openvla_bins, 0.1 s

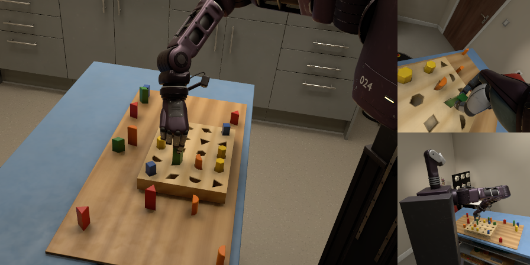R -48 36 957, -9 79 60, 13 61 -78, 4, tips 13 26 104, 13 47 105, 5 38 53, -8 35 47, -18 35 43. Base. Camera 675, 8 -81 -58

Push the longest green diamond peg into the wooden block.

128 130 129 128 128 128 0 128 128 128 128 128 128 128 128 128 128 128 128 128 128 128 128 128 128
